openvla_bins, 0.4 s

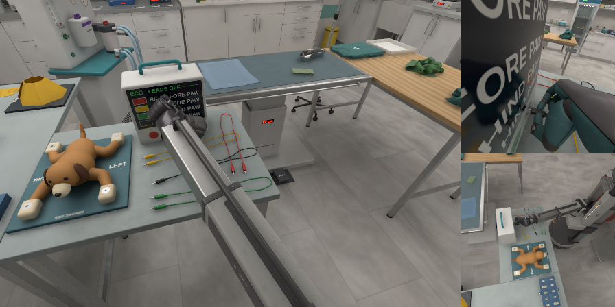R -146 -90 925, -17 34 93, 97 -13 22, 0, tips 15 37 105, 19 56 103, 7 33 70, -8 29 65, -17 31 57. Base. Camera 1437, 0 -74 -67

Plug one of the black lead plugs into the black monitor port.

126 125 131 128 128 128 0 128 128 128 128 128 127 128 128 128 128 128 128 128 128 128 128 128 128
